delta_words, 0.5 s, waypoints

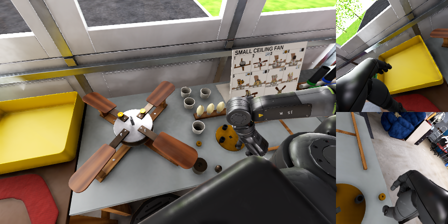R 310 551 234, 0 100 0, 83 0 -55, 26, tips 15 18 125, 15 75 125, 6 44 74, -10 40 66, -21 39 59. L -522 320 161, 0 100 0, 47 0 -88, 96, tips 15 12 123, 21 -106 124, 4 -106 125, -13 -107 122, -28 -104 102. Base. Head -28 52. Camera 646, 0 79 61, 100 0 0

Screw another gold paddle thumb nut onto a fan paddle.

R right 16 down 43 near 20 cw 3 open 1t500500500i500500500m500500500r500500500l500500500 L right 0 B500500500 E501500
